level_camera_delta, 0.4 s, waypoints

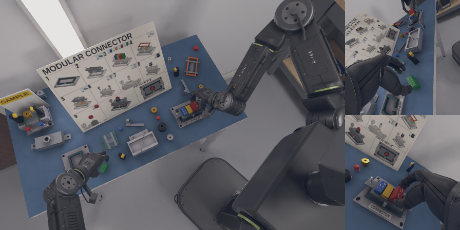R 128 793 346, -21 98 -7, -43 -3 90, 33, tips 13 16 105, 20 61 106, 6 61 105, -8 35 47, -18 35 43. L -225 795 97, 0 100 0, -38 0 -93, 41, tips 13 -12 104, 20 -66 105, 5 -66 105, -8 -34 55, -18 -33 50. Base. Camera 1711, 4 94 35, 100 -4 0

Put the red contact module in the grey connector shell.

R496503499508500485497t501503499i500498500m500498500r500500504l501499503 L500500500500500500499t500501500i499500500m500500500r500500500l500500500 B500500500
